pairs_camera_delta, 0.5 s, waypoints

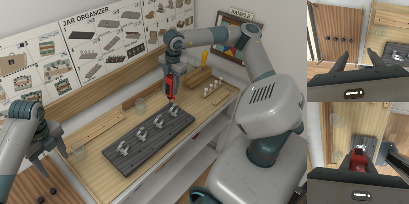R 83 -59 1083, 0 73 69, 70 49 -52, 42. L -345 218 796, 0 73 68, 51 -59 63, 77. Base. Camera 887, 0 -73 -68

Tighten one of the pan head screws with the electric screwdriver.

R: position x=+0 y=+4 z=+4 rotation rx=+0.0 ry=+0.0 rz=+0.1 grip=-10 | L: position x=+0 y=+0 z=+0 rotation rx=-0.1 ry=+0.6 rz=+0.6 | base forward=+0 left=+0 turn_left=+0.0
